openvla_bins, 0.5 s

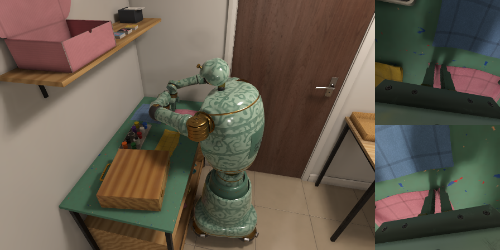R -107 -129 1769, 3 80 60, 26 -59 76, 13. L -155 -22 1629, 4 80 60, 25 -59 77, 14. Base. Camera 1750, -2 -80 -60

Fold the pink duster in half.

127 131 125 129 128 127 16 129 125 132 128 129 127 12 128 128 128
